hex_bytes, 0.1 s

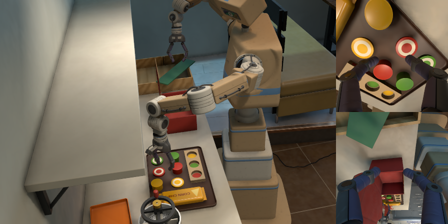R -38 1009 1979, -2 94 -35, 100 0 -6, 42, tips 0 -30 146, 0 29 146. L -127 1157 1274, 0 100 0, -76 1 65, 50, tips 0 33 146, 0 -33 147. Base. Camera 2049, -5 57 82, 100 9 0

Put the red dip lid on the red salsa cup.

7FC8097FD800800800A8D8008008008008008008038368098038008389448008338008007C5808800800800
